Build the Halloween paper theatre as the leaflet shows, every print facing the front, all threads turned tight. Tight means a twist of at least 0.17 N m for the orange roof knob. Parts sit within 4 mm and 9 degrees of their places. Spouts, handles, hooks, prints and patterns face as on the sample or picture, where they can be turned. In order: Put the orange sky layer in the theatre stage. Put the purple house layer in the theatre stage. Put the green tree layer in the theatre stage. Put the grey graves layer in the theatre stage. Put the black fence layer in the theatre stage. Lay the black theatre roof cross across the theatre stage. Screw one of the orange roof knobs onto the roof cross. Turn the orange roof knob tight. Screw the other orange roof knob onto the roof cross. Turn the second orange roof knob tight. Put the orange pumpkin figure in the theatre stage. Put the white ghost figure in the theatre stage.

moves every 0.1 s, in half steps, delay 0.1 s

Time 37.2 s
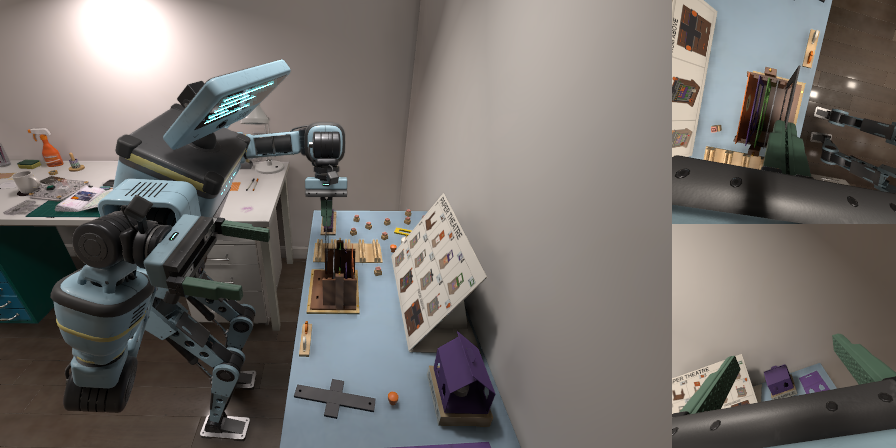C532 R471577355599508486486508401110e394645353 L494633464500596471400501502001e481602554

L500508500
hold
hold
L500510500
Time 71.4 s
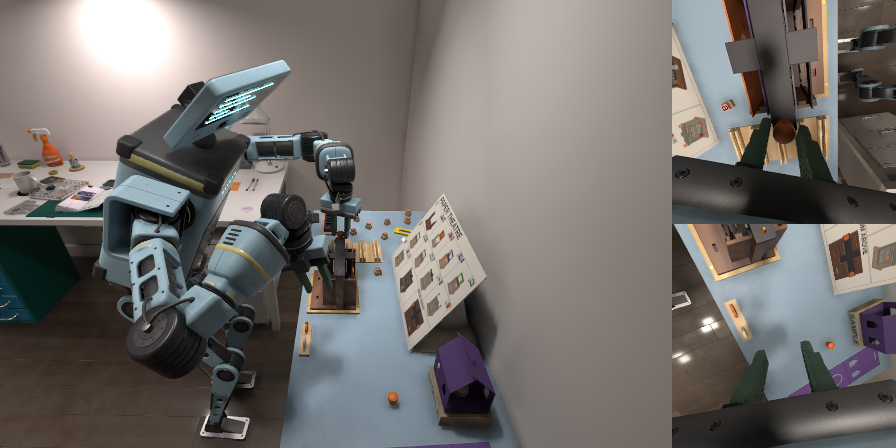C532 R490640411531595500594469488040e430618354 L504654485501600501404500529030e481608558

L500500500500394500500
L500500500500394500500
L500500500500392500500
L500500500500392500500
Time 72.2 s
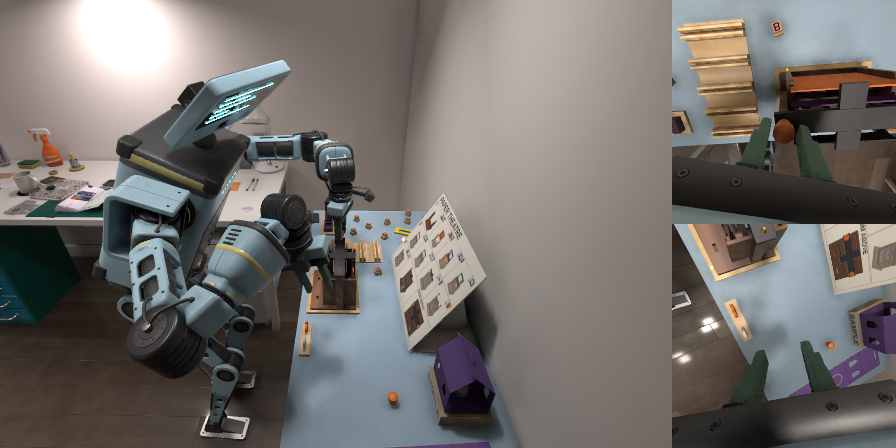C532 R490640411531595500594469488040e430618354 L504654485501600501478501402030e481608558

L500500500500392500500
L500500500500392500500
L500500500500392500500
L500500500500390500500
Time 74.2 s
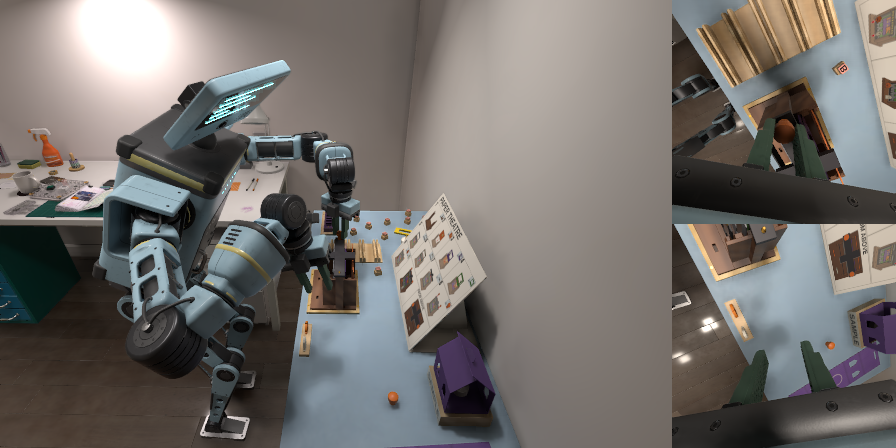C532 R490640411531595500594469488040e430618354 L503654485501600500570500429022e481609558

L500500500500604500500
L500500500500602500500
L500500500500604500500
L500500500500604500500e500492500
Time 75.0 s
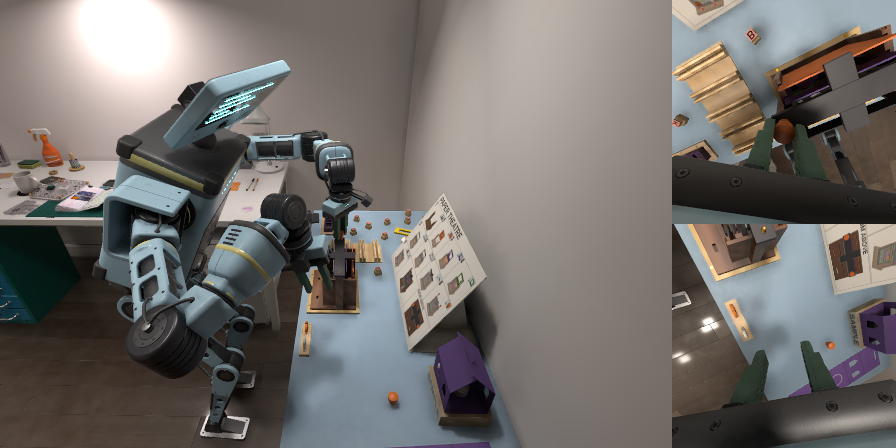C532 R490640411531595500594469488040e430618354 L503654485501600501429501430022e481608558

L500500500500604500500
L500500500500596500500
L500500500500560500500
hold
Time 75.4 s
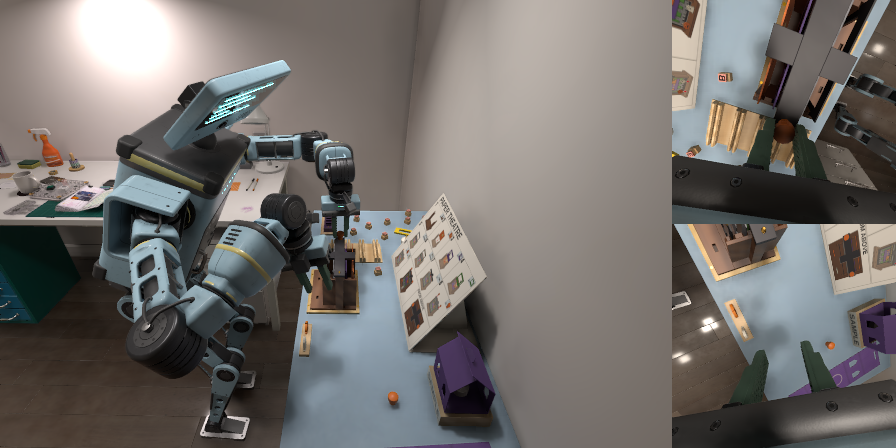C532 R490640411531595500594469488040e430618354 L503654485501600501400501499022e481608558

hold
hold
L500500500500542500500
L500500500500584500500
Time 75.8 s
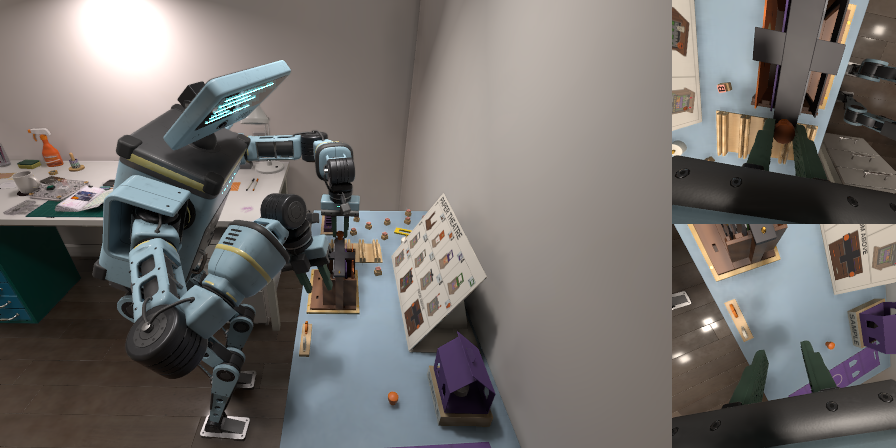C532 R490640411531595500594469488040e430618354 L503654485501600501400501508022e481608558

L500500500500596500500
L500500500500596500500
L500500500500598500500
L500500500500600500500
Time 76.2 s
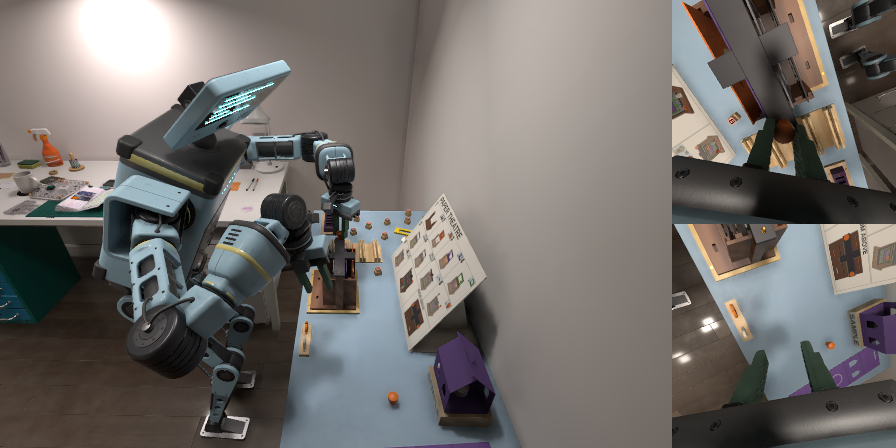C532 R490640411531595500594469488040e430618354 L503654485501600501427500569022e481608558

L500500500500598500500
L500500500500598500500
L500500500500598500500
L500500500500600500500
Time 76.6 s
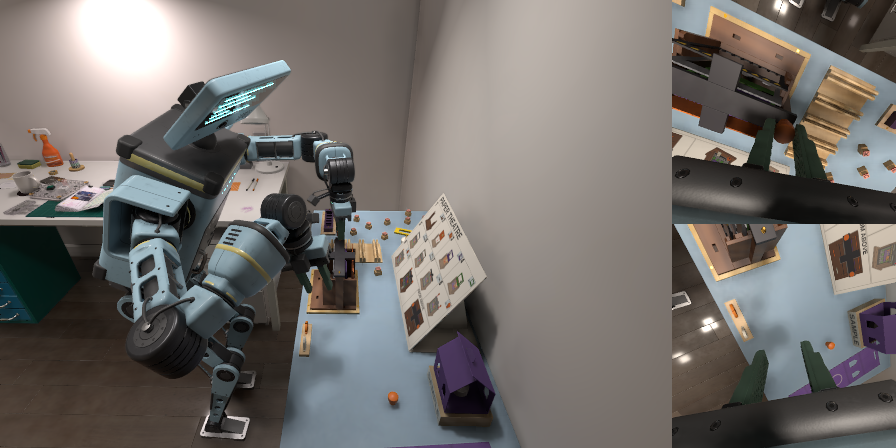C532 R490640411531595500594469488040e430618354 L504654485501600501494499600022e481608558

L500500500500600500500
L500500500500598500500
L500500500500598500500
L500500500500590500500
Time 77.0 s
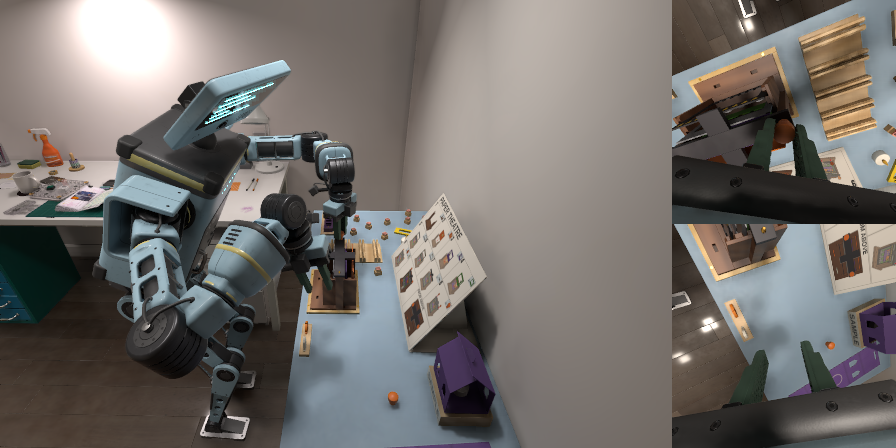C532 R490640411531595500594469488040e430618354 L503654485501600500564499577022e481608558

L500500500500558500500
hold
hold
hold
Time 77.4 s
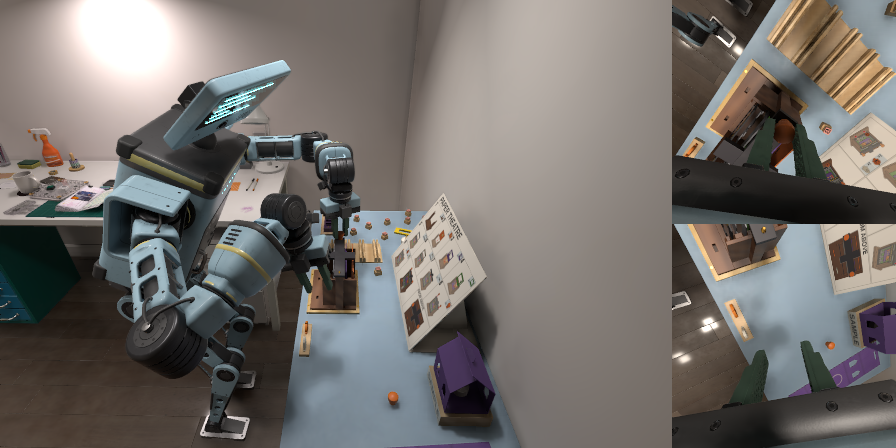C532 R490640411531595500594469488040e430618354 L503654485501600500591499542022e481609558

L500500500500500500510
L500500500500500500508
hold
hold
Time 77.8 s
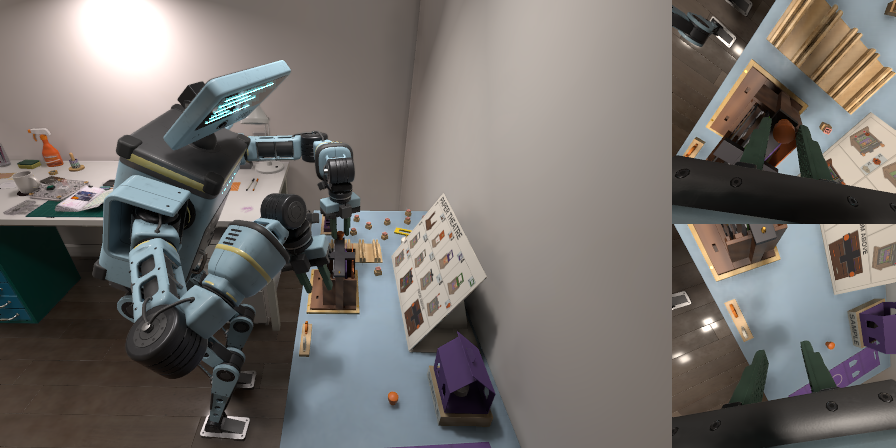C532 R490640411531595500594469488040e430618354 L503654485501600500591499542030e481609558

L500500500500476500500
L500500500500436500500e500492500
L500500500500410500500
L500500500500402500500
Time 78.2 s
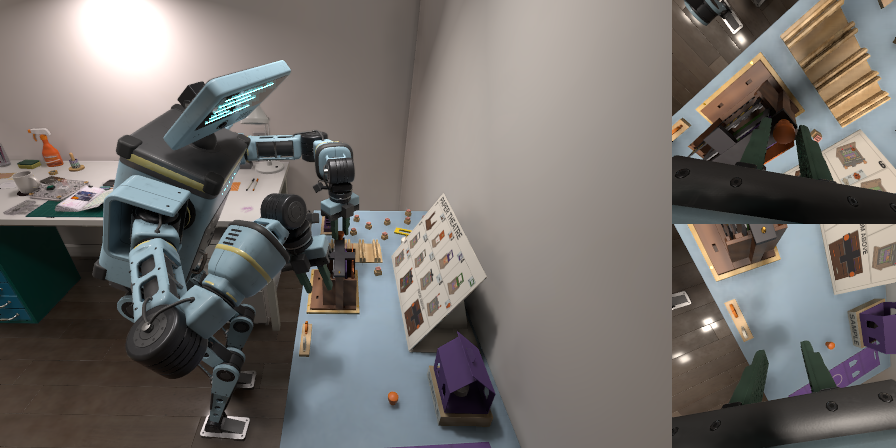C532 R490640411531595500594469488040e430618354 L504654485501600501573499569030e481608558

L500500500500400500500
L500500500500400500500
L500500500500402500500
L500500500500402500500
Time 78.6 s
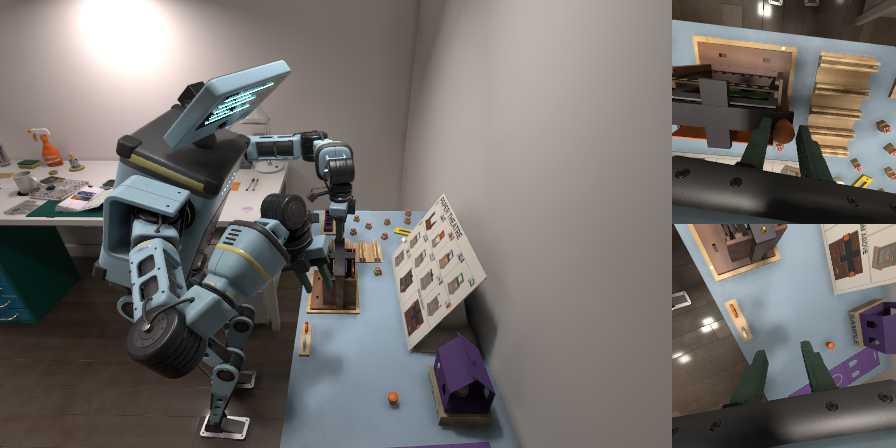C532 R490640411531595500594469488040e430618354 L504654485501600501506499600030e481608558

L500500500500398500500
L500500500500400500500
L500500500500400500500
L500500500500400500500
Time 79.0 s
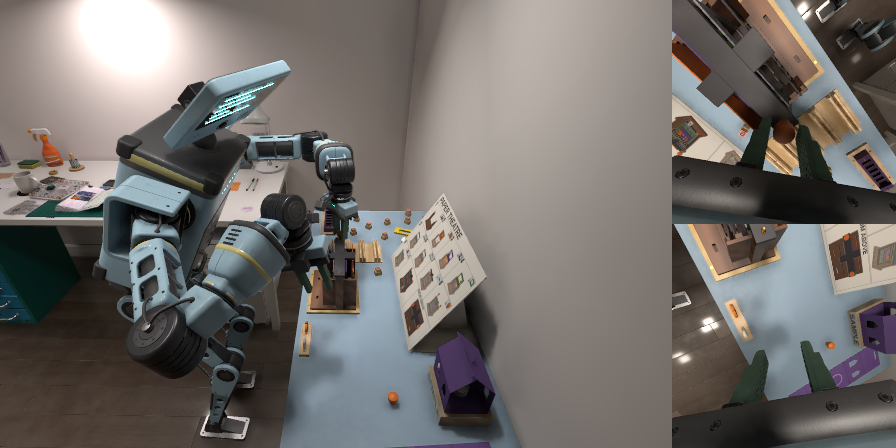C532 R490640411531595500594469488040e430618354 L504654485501600501435500576030e481608558

L500500500500400500500
L500500500499400498500
L500500500499400498500
L500500500500400500500
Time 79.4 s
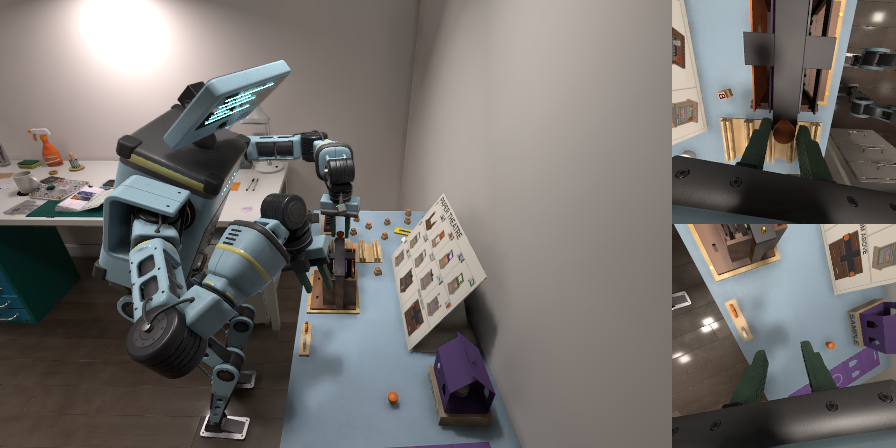C532 R490640411531595500594469488040e430618354 L504654485501600501401501510030e481608558

L500500500500400500500
L500500500500402500500
L500500500500402500500
L500500500500400500500
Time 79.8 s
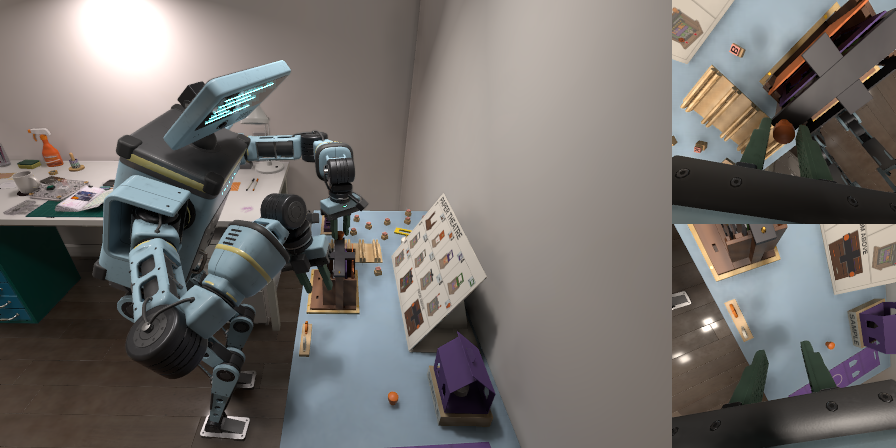C532 R490640411531595500594469488040e430618354 L504654485501600501421501439030e481608558

L500500500500400500500
L500500500500400500500
L500500500500422500500
L500500500500462500500
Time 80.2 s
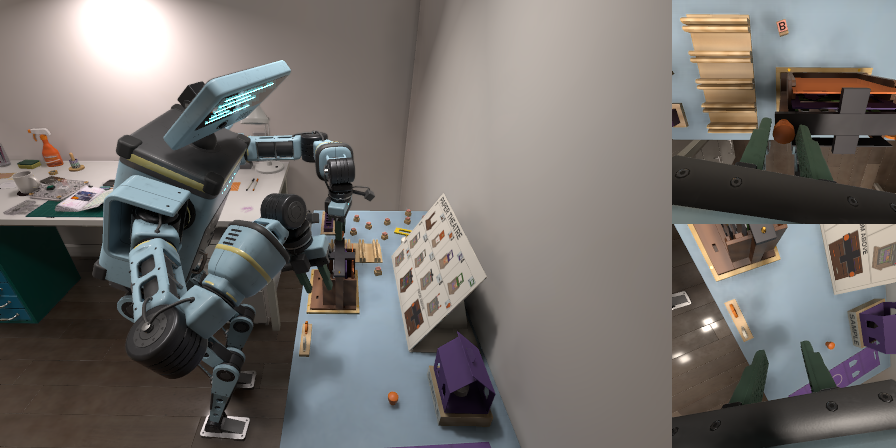C532 R490640411531595500594469488040e430618354 L504654485501600501482501402030e481608558

hold
hold
L500502500500502500488
hold
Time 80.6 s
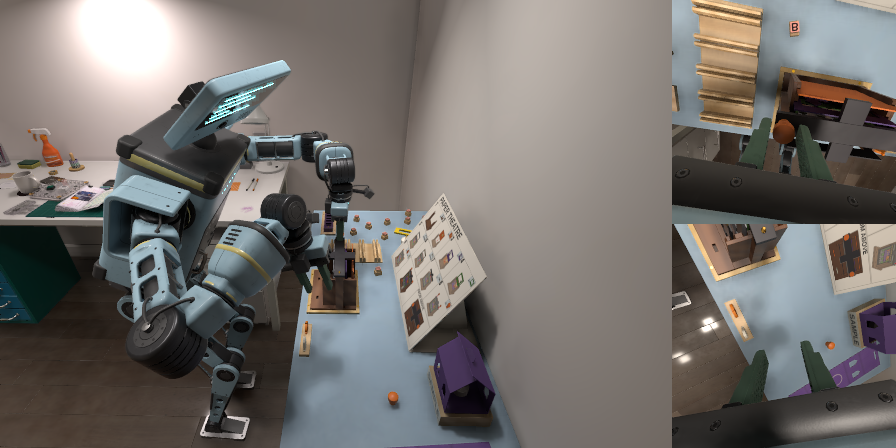C532 R490640411531595500594469488040e430618354 L504654485501600500492501400029e481608558

L500500500
hold
L500500500500522500495
L500500500500564500500
L500500500500592500500
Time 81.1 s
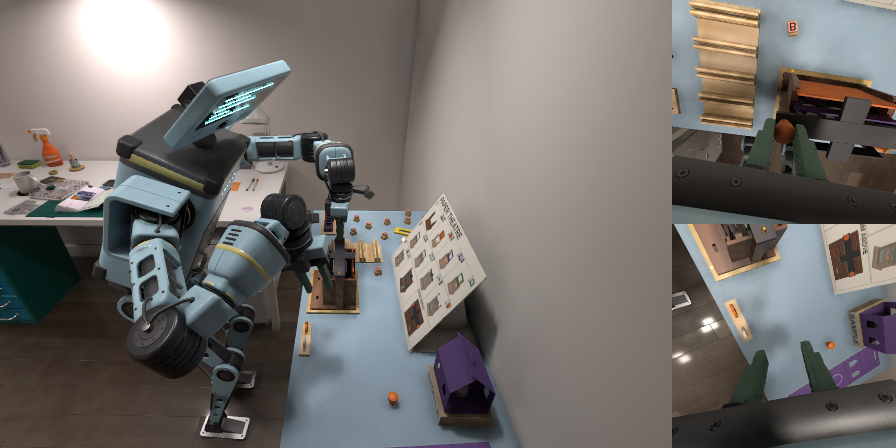C532 R490640411531595500594469488040e430618354 L504654485501600500485501401022e481608558

L500500500500600500500
L500500500500600500500
L500500500500600500500
L500500500500602500500
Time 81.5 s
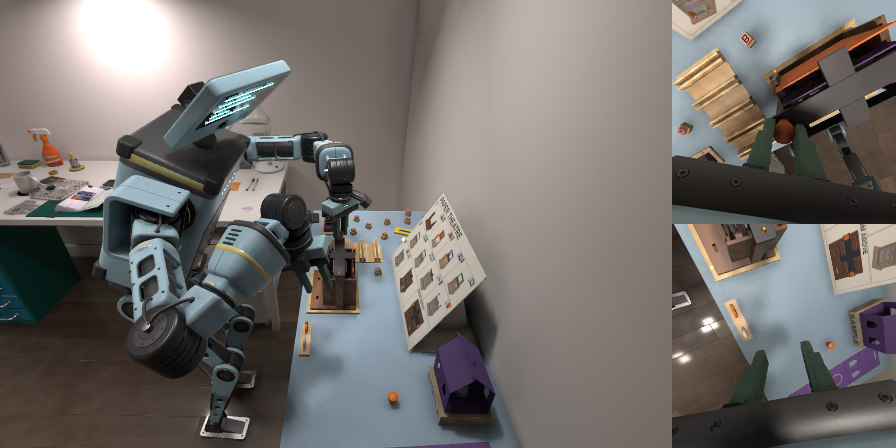C532 R490640411531595500594469488040e430618354 L504654485501600501423501436022e481609558

L500500500500602500500
L500500500500600500500
L500500500500602500500
L501500502500578500500
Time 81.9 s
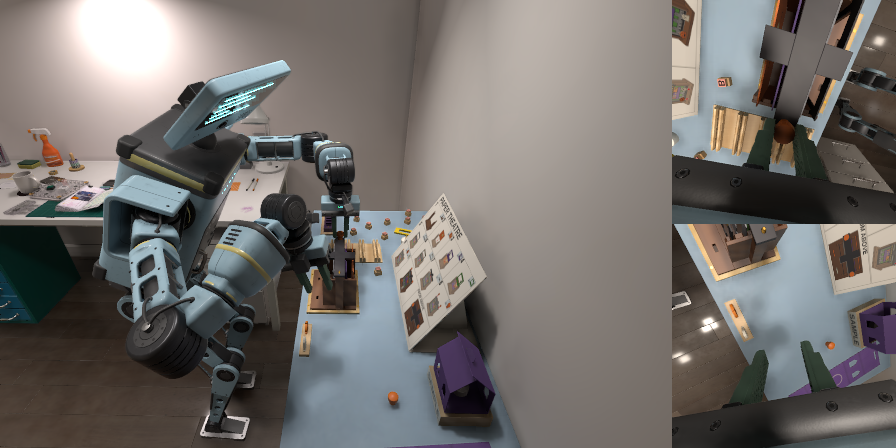C532 R490640411531595500594469488040e430618354 L503654485501600501400501508022e481609558

L501500502500536500500
hold
L500500500
hold
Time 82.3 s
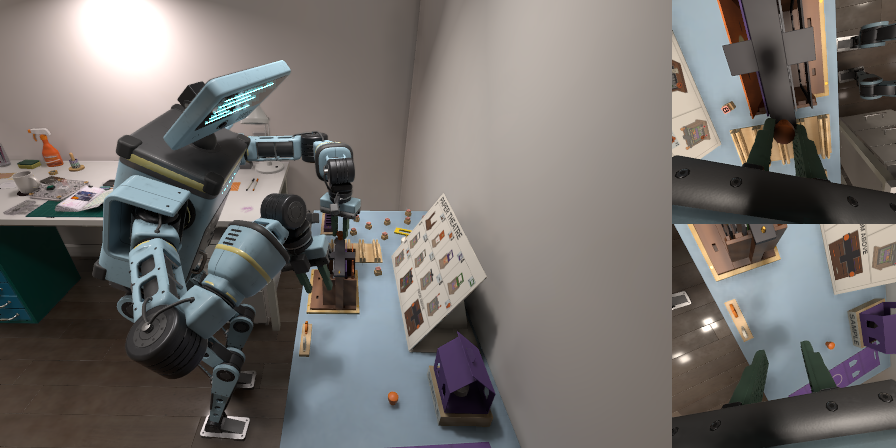C532 R490640411531595500594469488040e430618354 L503654485501600501409501542022e481609558

L500500500500522500500
L500500500500562500500e500492500
L500500500500590500500
L500500500500600500500
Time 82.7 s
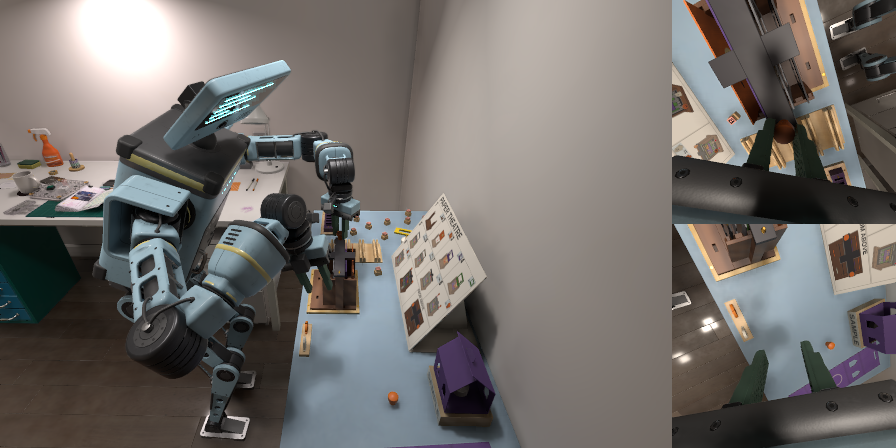C532 R490640411531595500594469488040e430618354 L503654485501600501426500568022e481608558

L500500500500598500500
L500500500500600500500
L500500500500600500500
L500500500500600500500
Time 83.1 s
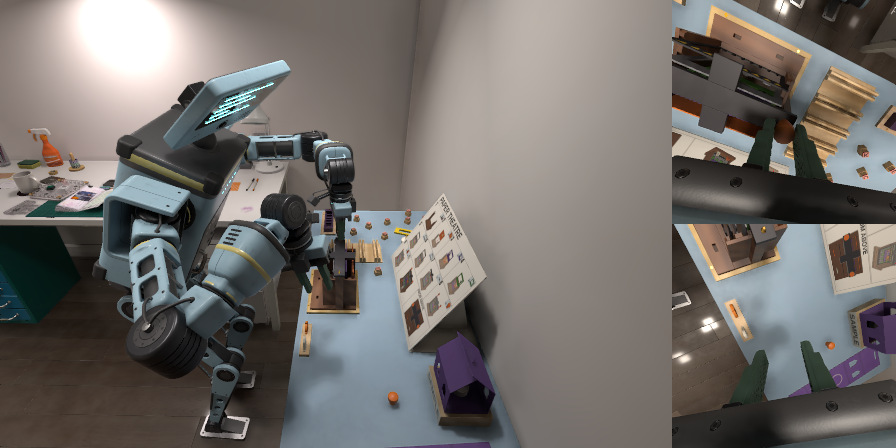C532 R490640411531595500594469488040e430618354 L503654485501600500493500600022e481608558

L500500500500598500500
L500500500500600500500
L500500500500600500500
L500500500500598500500
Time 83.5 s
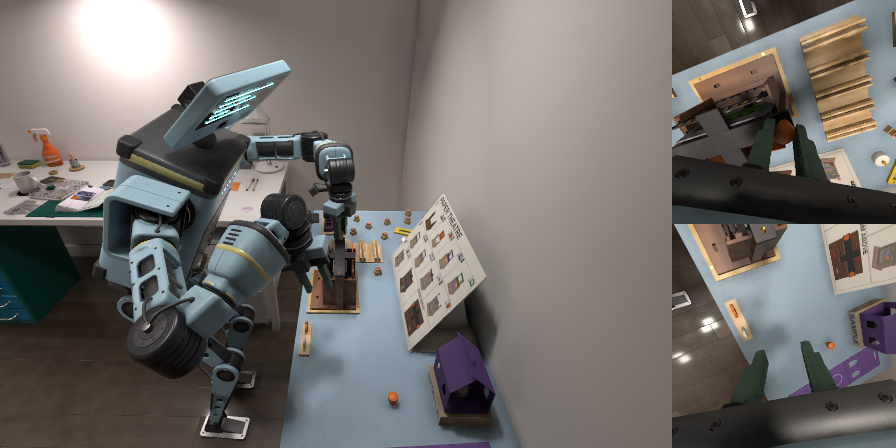C532 R490640411531595500594469488040e430618354 L503654485501600500563499577022e481608559

L500500500500576500500
L500500500500536500500
hold
hold
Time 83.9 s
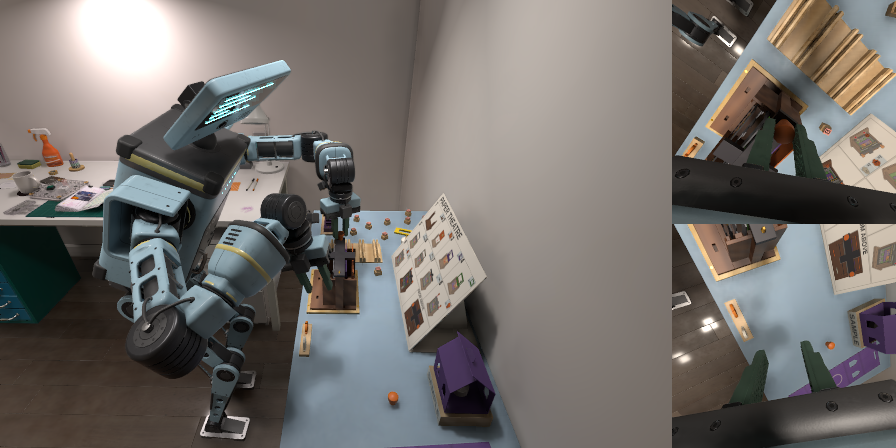C532 R490640411531595500594469488040e430618354 L504654485501600500590499543022e481608559

L500500500502500499510
L500500500502500499508
L500500500500500500500
hold
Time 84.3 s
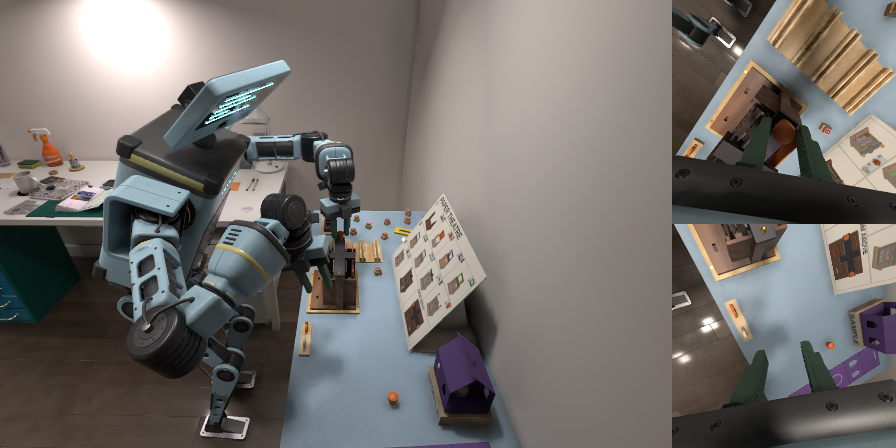C532 R490640411531595500594469488040e430618354 L503654485501600501590499543030e481608558

L500500500500494500500
L500500500500458500500
L500500500500420500500
L500500500500402500500
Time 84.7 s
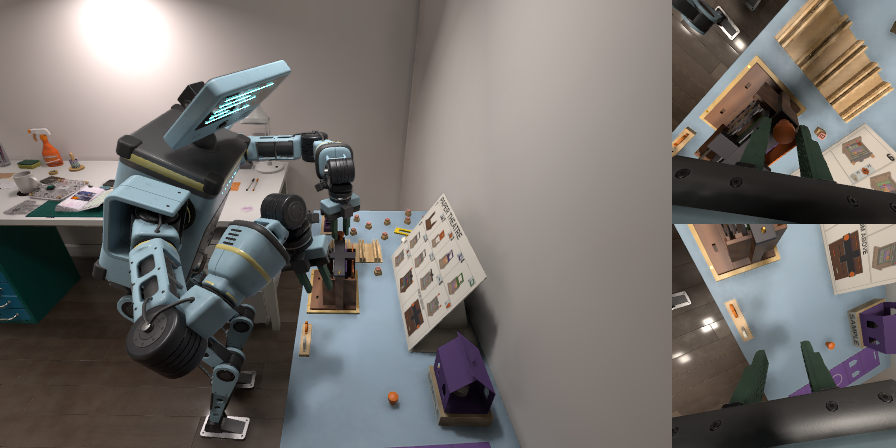C532 R490640411531595500594469488040e430618354 L503654485501600501579499562030e481608558

L500500500500400500500
L500500500500400500500
L500500500500400500500
L500500500500400500500
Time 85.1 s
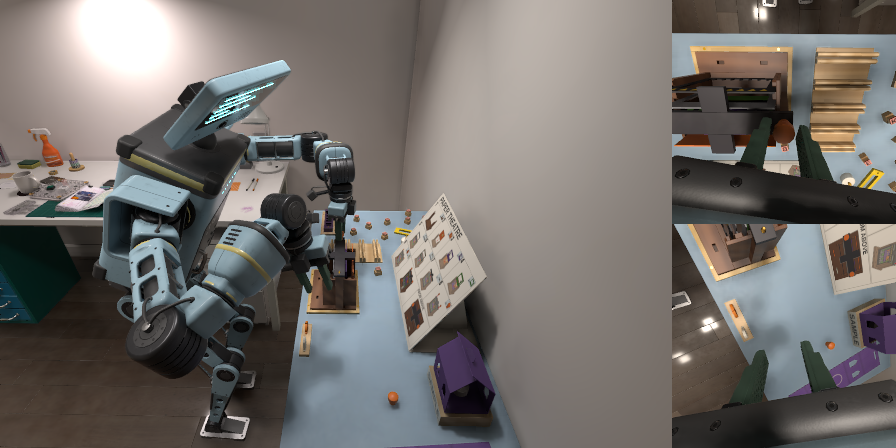C532 R490640411531595500594469488040e430618354 L503654485501600501515499599030e481608558

L500500500500400500500
L500500500500400500500e500494500
L500500500500400500500
L500500500500400500500
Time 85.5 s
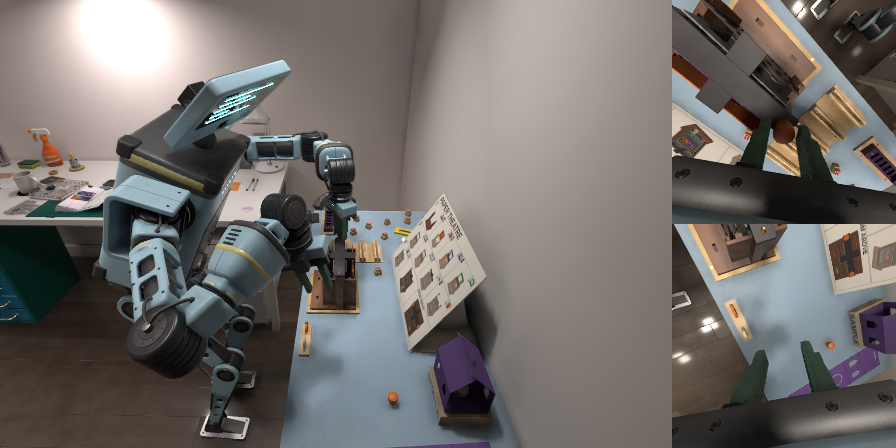C532 R490640411531595500594469488040e430618354 L503654485501600501443500582030e481608558

L500500500500400500500
L500500500500400500500
L500500500500400500500
L500500500500400500500
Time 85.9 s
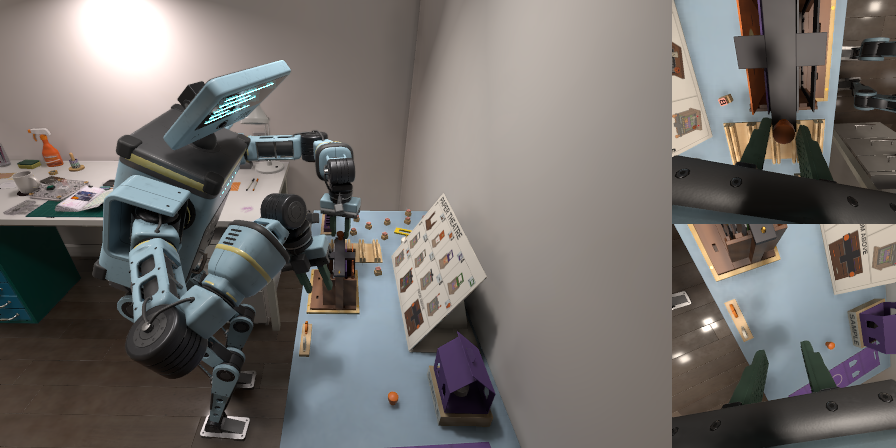C532 R490640411531595500594469488040e430618354 L503654485501600501402500520030e481608558

L500500500500400500500
L500500500500400500500
L500500500500400500500
L500500500502400499500
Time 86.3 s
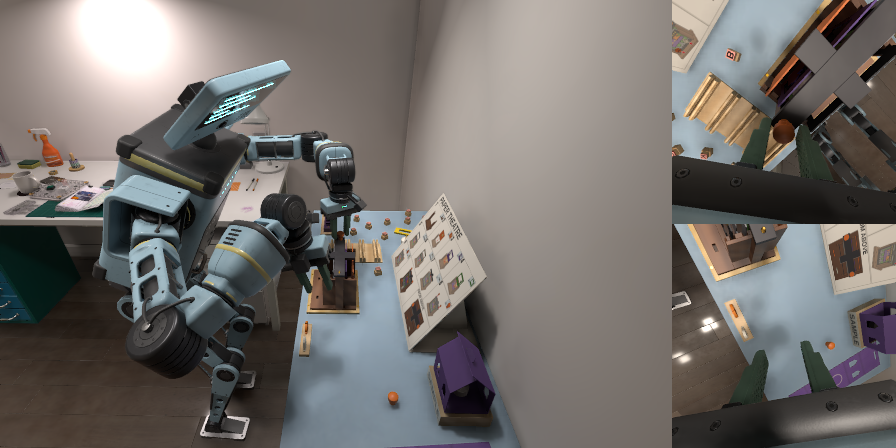C532 R490640411531595500594469488040e430618354 L503654485500600500416501446030e481608558

L500500500502402499500
L500500500500400500500
L500500500500408500500
L500500500500442500500
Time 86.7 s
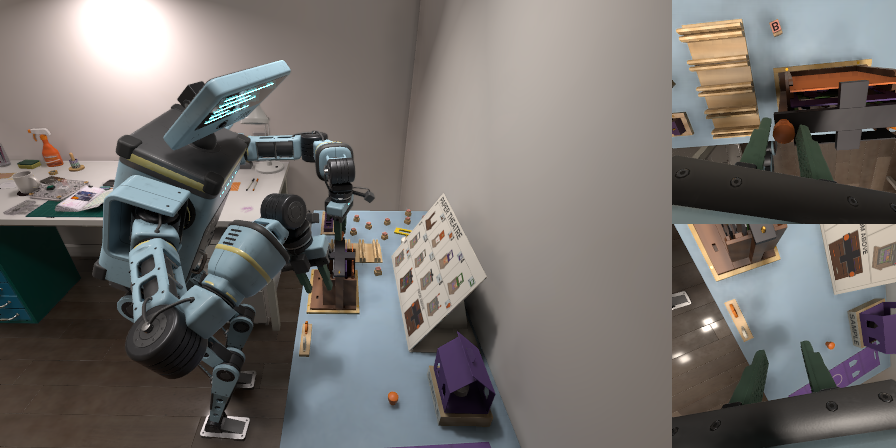C532 R490640411531595500594469488040e430618354 L504654485501600501475501403030e481608558

hold
hold
L500502500500500500488
hold
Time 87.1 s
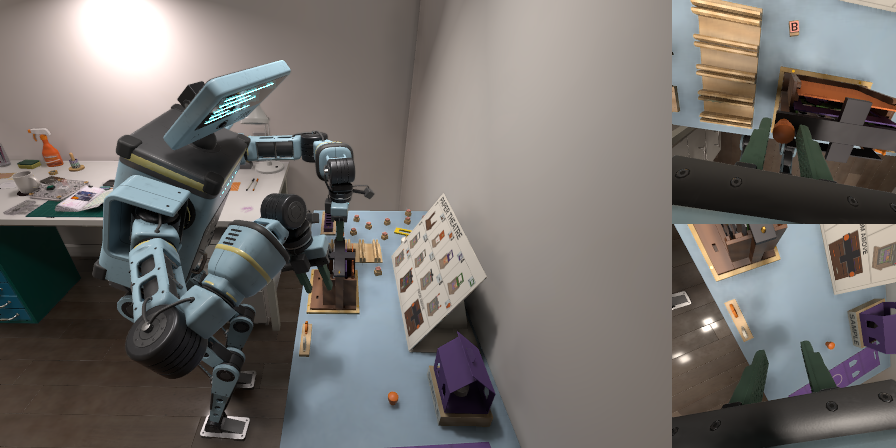C532 R490640411531595500594469488040e430618354 L503654485501600501492501400028e481608558

hold
hold
L500500500500508500495
L500500500500542500500
L500500500500580500500
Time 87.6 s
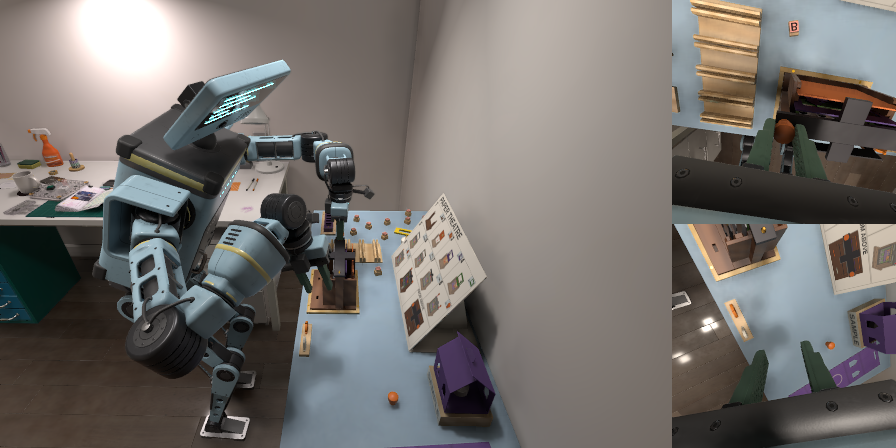C532 R490640411531595500594469488040e430618354 L504654485501600501489501401022e481608558

L500500500500596500500
L500500500500600500500
L500500500500602500500
L500500500500602500500
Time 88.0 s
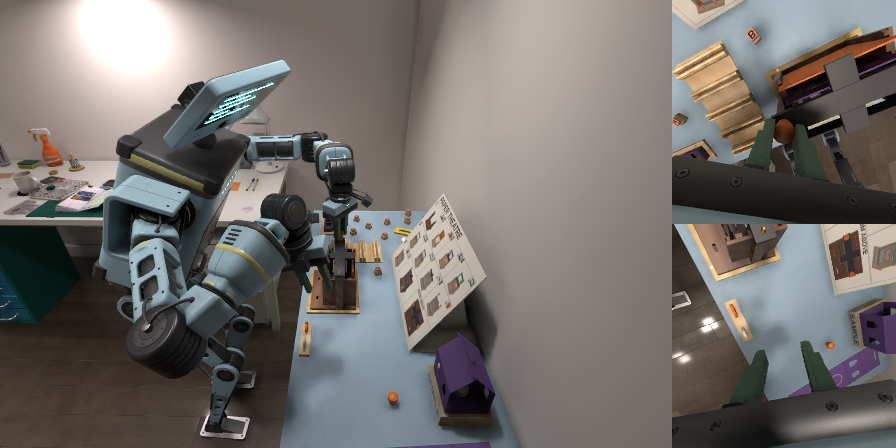C532 R490640411531595500594469488040e430618354 L504654485501600501430501429022e481608558

L500500500500600500500
L500500500500602500500
L500500500500602500500
L500502500500596500500
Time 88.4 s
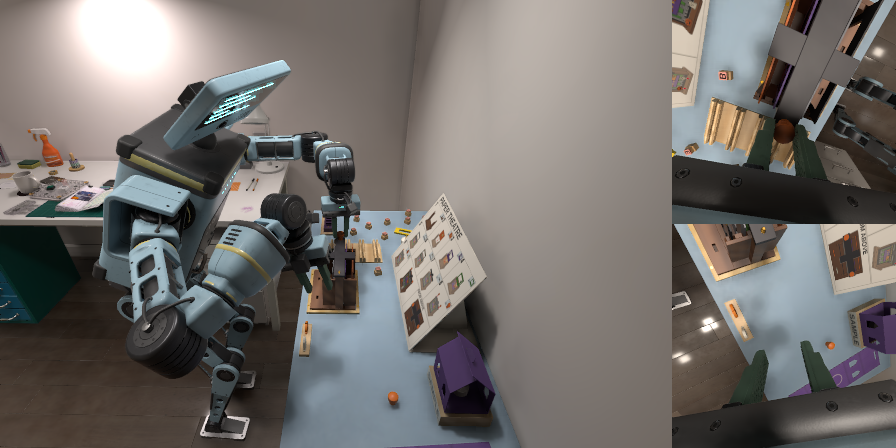C532 R490640411531595500594469488040e430618354 L504654485501600501400501497023e481609558

L500502500500560500500
L500502500500524500500
hold
hold
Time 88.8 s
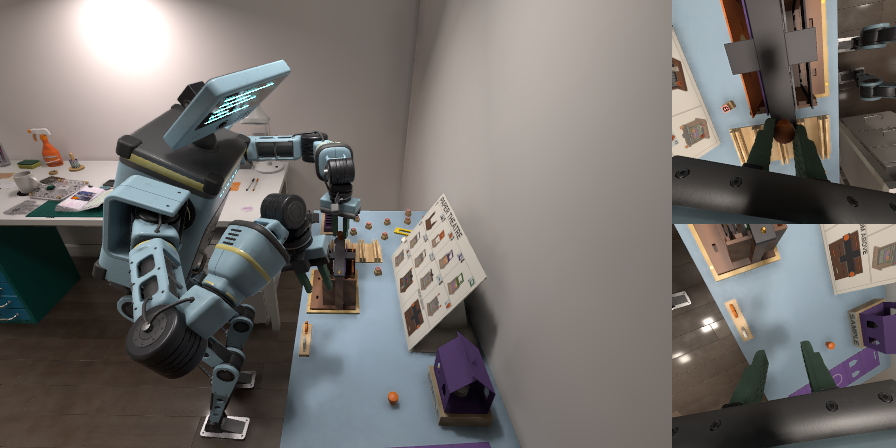C532 R490640411531595500594469488040e430618354 L504654485501600501409501541022e481609558

L500502500500502500516
hold
hold
hold
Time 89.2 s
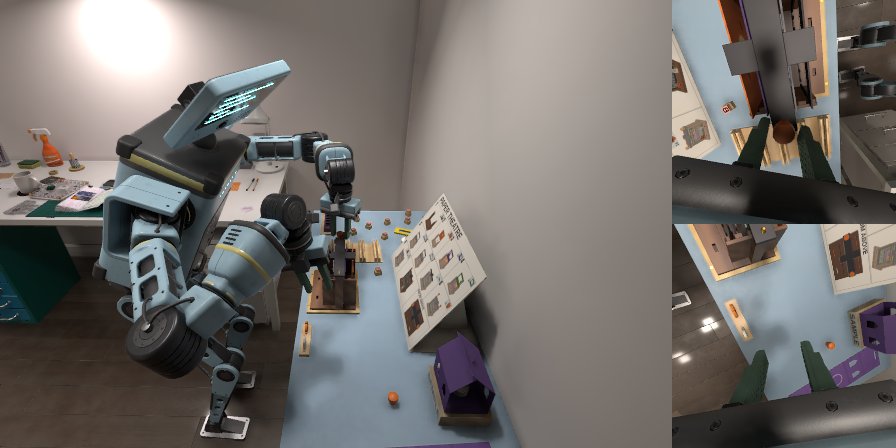C532 R490640411531595500594469488040e430618354 L504655485501600501409501542038e481609558

hold
hold
R513510489498498501504 L500480504
R527522476499496503500 L498462512
R545536461498490507500 L495458536499498498500
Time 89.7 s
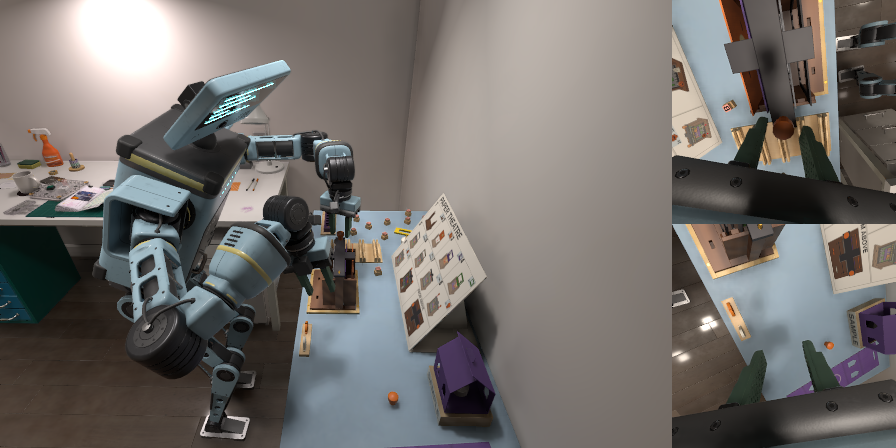C532 R492641409531595500595470489044e430618354 L504652486501600501409501542038e481608558

R559548447496482512500 L491462566500494496500e493474563
R566556439493478516500 L493474591499490492500
R568558439494476517500 L489486603498486490500
R568558439496476517500 L489494608500484489500
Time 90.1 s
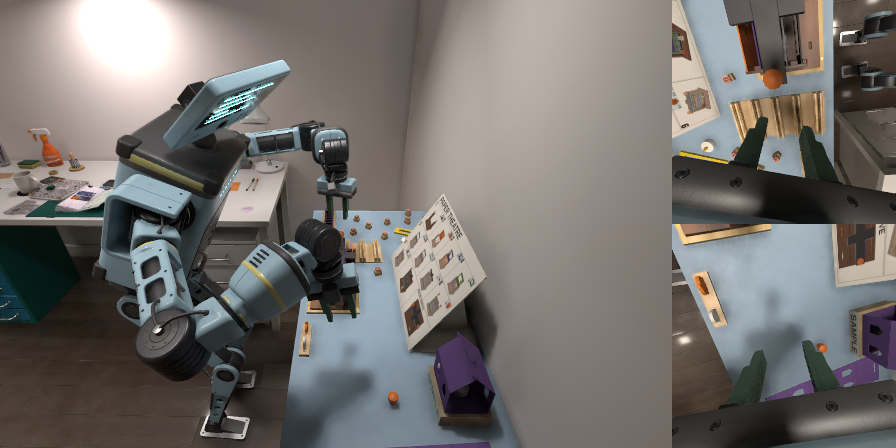C532 R505652398521598501598479503044e432621355 L502645501506600500407506537038e479603572

R568556439496476517500 L489494609499484487500
R568556437496476517500 L489494608499486487500
R568554439498476516500 L489494608497486488500
R565552442499478513500 L489494603497484488500
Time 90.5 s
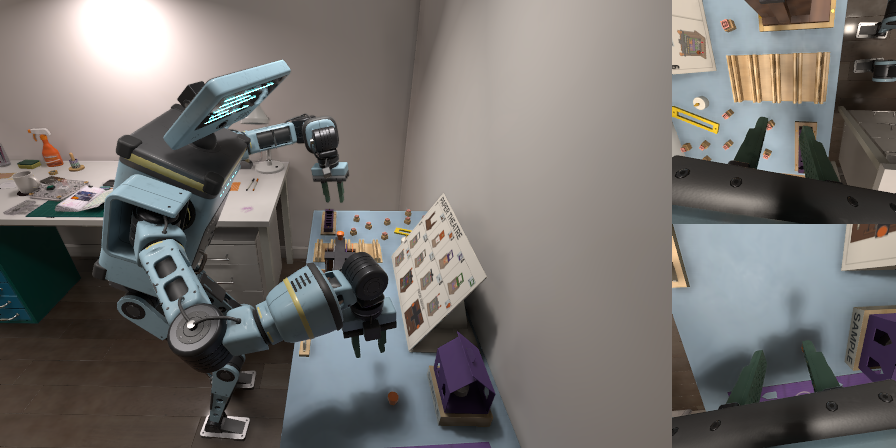C532 R520664384508600502597492521044e441625361 L499643525516599500405515526038e470604595

R559546449498482512500 L491494598498486490500e434498584
R542542464498488507500 L490494601498486490500
R523538482 L489494603497486488500
R510524492 L487494604497486488500
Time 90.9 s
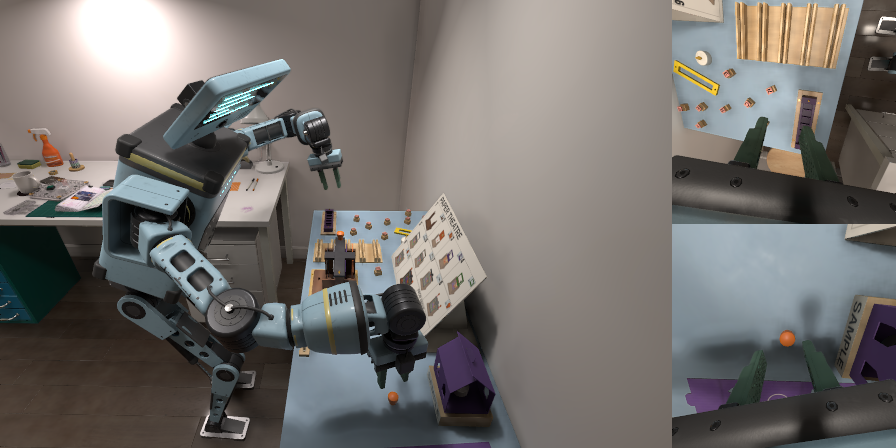C532 R531675375500600502595500532044e454625372 L497642548525597500404524515038e455604615

R503508497 L488492601496488489500
L492496583497492493500
L495498558
L496498529
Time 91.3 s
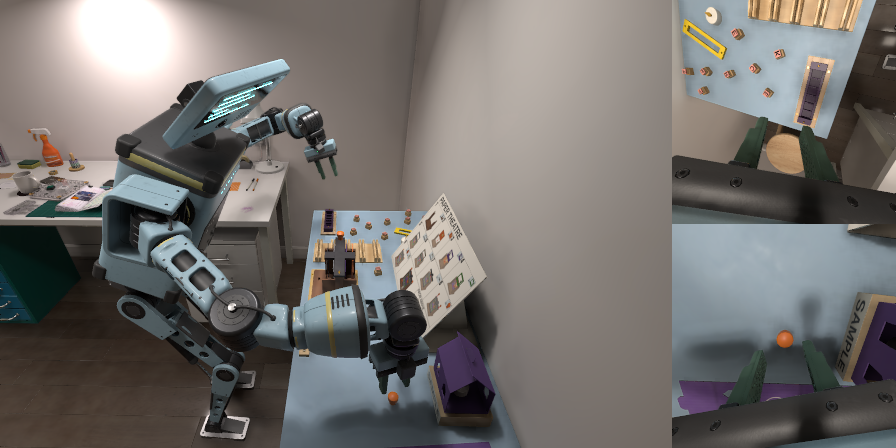C532 R532677375500600502595499532044e454626373 L495641568531595499405531507038e436606629

R502500499
hold
hold
R501518502
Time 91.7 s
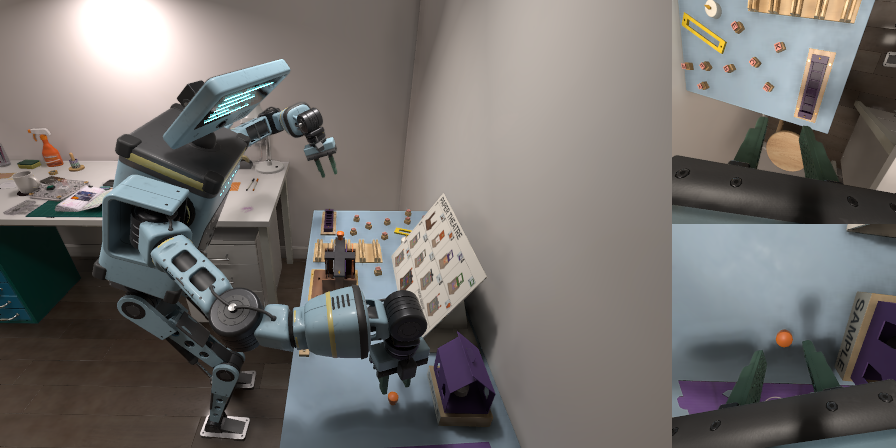C532 R532677374500600502595499532044e454626373 L495641570531595500405531507038e432607631

R501536502
R501548502
R501548502
R499536503
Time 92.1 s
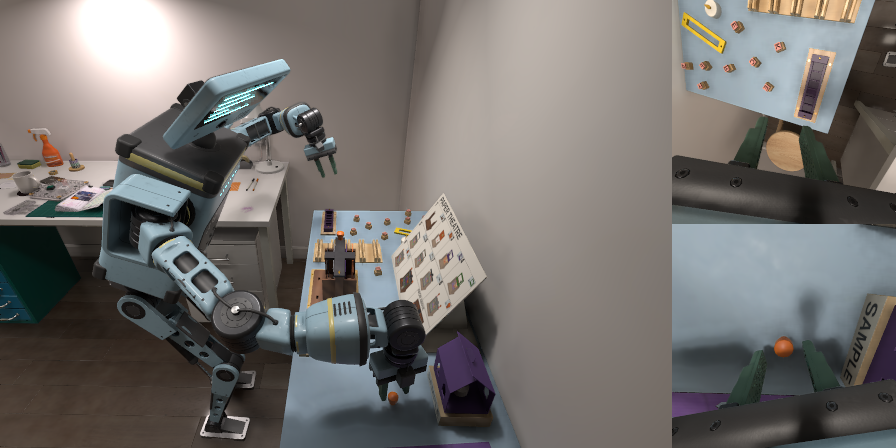C532 R532685375500600502595499532044e455629374 L495641570531595500405531507038e433607631

R498520501
R500508500
hold
hold
